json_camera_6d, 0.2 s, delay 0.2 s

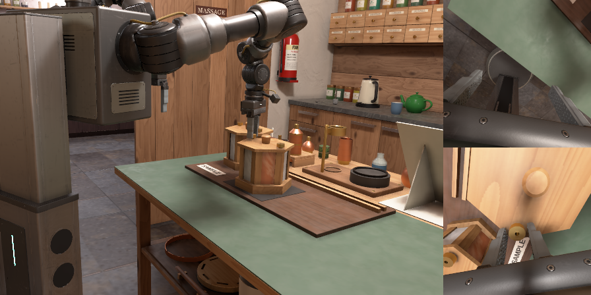R 109 -48 1384, -4 97 23, -45 19 -87, 33. L -238 -135 1306, -3 97 23, 85 15 -50, 110. Base. Camera 1252, 3 -97 -23
{"right": {"position": [0.109, -0.048, 1.384], "rotation": [0.890, 0.134, -0.435, -0.454, 0.186, -0.871], "gripper": 0.033}, "left": {"position": [-0.238, -0.135, 1.306], "rotation": [0.523, -0.178, 0.834, 0.852, 0.149, -0.502], "gripper": 0.110}, "base": [0.000, 0.000, 0.000]}

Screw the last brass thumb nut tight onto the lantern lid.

{"right": {"position": [0.109, -0.047, 1.384], "rotation": [0.973, -0.019, 0.230, 0.228, 0.228, -0.947], "gripper": 0.017}, "left": {"position": [-0.238, -0.135, 1.306], "rotation": [0.523, -0.178, 0.834, 0.852, 0.149, -0.502], "gripper": 0.110}, "base": [0.000, 0.000, 0.000]}
